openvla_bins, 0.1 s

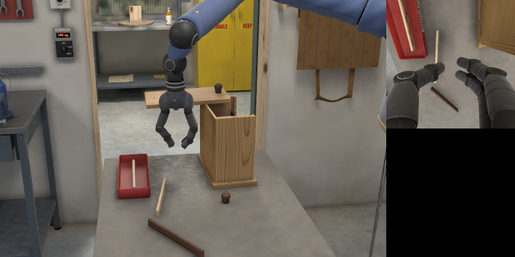R -51 41 1655, 3 94 33, 100 -3 0, 22, tips 0 -23 177, 15 22 178, -15 21 178. Base. Camera 797, -1 -94 -34

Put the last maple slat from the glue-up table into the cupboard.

121 144 126 129 131 130 37 128 128 128 128 128 128 128 128 128 128 128 128
